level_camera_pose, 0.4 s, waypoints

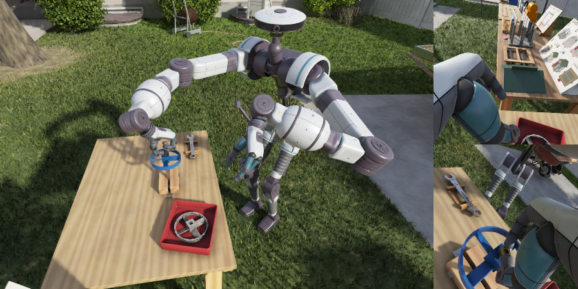R -224 719 908, -1 100 0, 81 1 59, 4, tips 24 40 132, 27 73 136, 9 56 78. L 62 610 680, -59 77 -23, -37 -1 93, 34, tips 22 -21 153, 21 -95 154, 9 -54 93. Base. Camera 1786, 0 59 81, 100 -1 0
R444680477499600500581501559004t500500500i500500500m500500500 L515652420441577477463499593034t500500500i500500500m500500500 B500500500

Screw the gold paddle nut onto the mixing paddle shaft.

R443681476499600499599501514000t502509497i501490495 L515653420441577477463499593034
